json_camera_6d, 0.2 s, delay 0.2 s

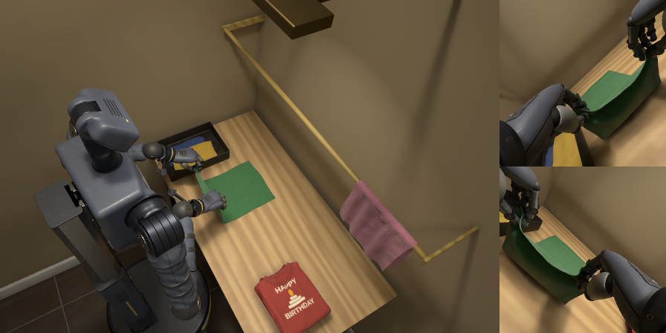R -140 154 1500, 17 40 90, 70 -69 17, 0, tips 16 44 122, 21 57 125, 4 58 124, -12 55 122, -27 56 109. L -232 14 1596, 26 52 82, -94 35 8, 0, tips 15 -45 122, 22 -57 126, 4 -56 124, -13 -53 121, -28 -54 109. Base. Camera 2248, 4 -59 -81
{"right": {"position": [-0.140, 0.154, 1.500], "rotation": [-0.689, -0.606, 0.397, 0.705, -0.689, 0.171], "gripper": 0.000, "thumb": [0.016, 0.044, 0.122], "index": [0.021, 0.057, 0.125], "middle": [0.004, 0.058, 0.124], "ring": [-0.012, 0.055, 0.122], "little": [-0.027, 0.056, 0.109]}, "left": {"position": [-0.232, 0.014, 1.596], "rotation": [0.243, 0.783, -0.572, -0.935, 0.346, 0.075], "gripper": 0.000, "thumb": [0.015, -0.045, 0.122], "index": [0.022, -0.057, 0.126], "middle": [0.004, -0.056, 0.124], "ring": [-0.013, -0.053, 0.121], "little": [-0.028, -0.054, 0.109]}, "base": [0.000, 0.000, 0.000]}

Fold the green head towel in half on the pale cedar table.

{"right": {"position": [-0.098, 0.122, 1.493], "rotation": [-0.688, -0.614, 0.386, 0.720, -0.645, 0.257], "gripper": 0.000, "thumb": [0.017, 0.053, 0.118], "index": [0.020, 0.050, 0.122], "middle": [0.004, 0.057, 0.124], "ring": [-0.012, 0.055, 0.122], "little": [-0.027, 0.056, 0.109]}, "left": {"position": [-0.190, -0.018, 1.588], "rotation": [0.238, 0.772, -0.589, -0.958, 0.288, -0.009], "gripper": 0.000, "thumb": [0.016, -0.055, 0.118], "index": [0.021, -0.048, 0.122], "middle": [0.004, -0.055, 0.123], "ring": [-0.013, -0.054, 0.121], "little": [-0.028, -0.054, 0.109]}, "base": [0.000, 0.000, 0.000]}
